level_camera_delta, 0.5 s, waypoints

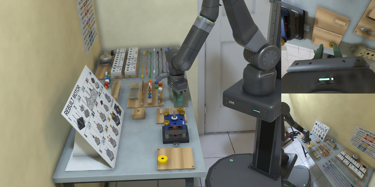R 106 757 1288, 0 100 -1, -36 1 93, 32. Base. Camera 826, -4 47 88, 100 9 0

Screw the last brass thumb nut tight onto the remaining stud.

R510515521501455500500 B500500500
